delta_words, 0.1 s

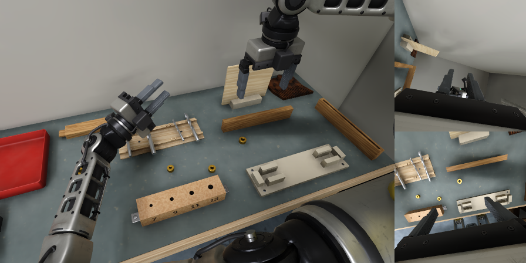R 169 341 456, 0 100 0, 94 0 34, 110. L -84 368 477, 63 -29 72, -33 -94 -9, 31. Base. Camera 577, 2 74 67, 100 -3 0

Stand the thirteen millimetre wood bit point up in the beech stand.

R right 0 tipaway 0 L right 14 down 34 away 9 tipnear 3 cw 15 tipleft 12 open 1 B500500500
